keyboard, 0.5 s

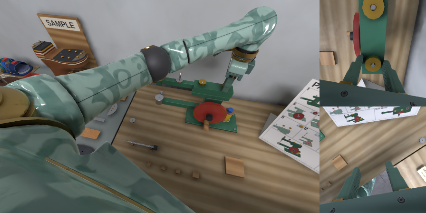R 492 279 29, 11 98 17, 81 1 -59, 49. L 255 367 388, 0 100 0, 44 0 90, 38. Base. Head 36 52. Camera 602, 0 79 61, 100 0 0

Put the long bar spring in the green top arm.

L> r15 x1
